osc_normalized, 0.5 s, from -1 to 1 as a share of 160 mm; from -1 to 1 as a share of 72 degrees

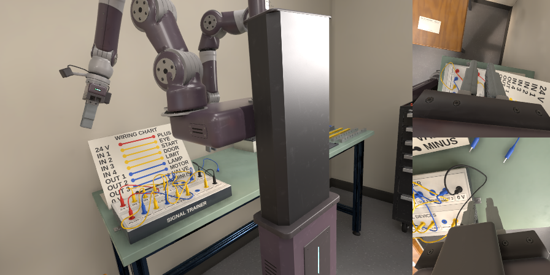R 308 -52 980, 12 3 -99, 5 -100 -3, 21. L 303 407 1178, 0 43 -90, 100 1 0, 18. Base. Camera -472 482 1240, 81 -54 -22, -57 -81 -12

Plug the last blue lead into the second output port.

[0.262, -0.011, 0.014, 0.036, -0.293, 0.447, 0.56, -0.003, -0.001, 0.001, 0.000, 0.000, 0.000, 0.63, 0.000, 0.000, 0.000]
